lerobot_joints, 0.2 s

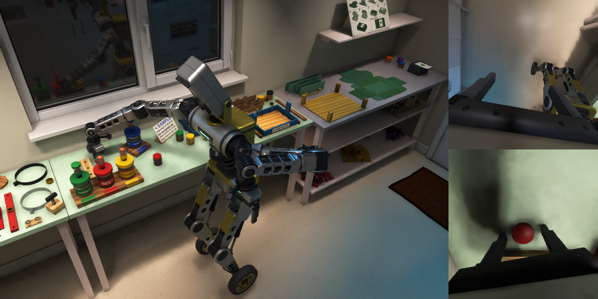R joints 65 59 -82 40 -88 71 -29, 455 -580 14, 1 0 -100, -15 99 0, 69. L joints 52 121 -29 126 -59 99 -162, 222 412 335, 0 0 -100, 0 -100 0, 110. Torso joints 411. Base. Camera 815 1066 1307, -48 -62 -62, -80 60 1
{"right_j1.pos": 64.6, "right_j2.pos": 59.2, "right_j3.pos": -81.8, "right_j4.pos": 40.4, "right_j5.pos": -87.6, "right_j6.pos": 71.0, "right_j7.pos": -28.8, "right_grip.pos": 63, "left_j1.pos": 51.8, "left_j2.pos": 120.5, "left_j3.pos": -29.0, "left_j4.pos": 126.0, "left_j5.pos": -59.2, "left_j6.pos": 99.4, "left_j7.pos": -161.9, "left_grip.pos": 100, "t1.pos": 410.8, "forward.pos": 0.0, "left.pos": 0.0, "turn_left.pos": 0.0}

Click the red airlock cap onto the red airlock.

{"right_j1.pos": 64.6, "right_j2.pos": 59.2, "right_j3.pos": -81.8, "right_j4.pos": 40.3, "right_j5.pos": -87.6, "right_j6.pos": 71.0, "right_j7.pos": -28.8, "right_grip.pos": 31, "left_j1.pos": 51.8, "left_j2.pos": 120.5, "left_j3.pos": -29.0, "left_j4.pos": 126.0, "left_j5.pos": -59.2, "left_j6.pos": 99.4, "left_j7.pos": -161.9, "left_grip.pos": 100, "t1.pos": 410.8, "forward.pos": 0.0, "left.pos": 0.0, "turn_left.pos": 0.0}
